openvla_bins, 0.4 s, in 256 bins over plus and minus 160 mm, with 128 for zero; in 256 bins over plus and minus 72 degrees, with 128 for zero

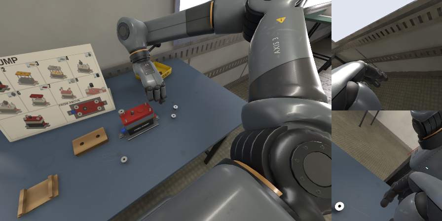R -37 -47 469, -1 67 74, 53 64 -56, 16, tips 16 24 123, 26 69 125, 6 44 75, -13 40 66. L -620 295 104, -1 67 74, 97 17 -14, 96, tips 17 13 122, 29 -106 123, 6 -107 125, -18 -107 121. Base. Camera 1285, 0 -67 -74

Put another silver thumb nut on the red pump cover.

170 143 161 129 78 73 43 128 128 128 128 128 128 128 128 128 128 128 128 128 128 128 128 128 128 255 128 128 128 128 128 128 128 128 128 128 128 128 128 128 128
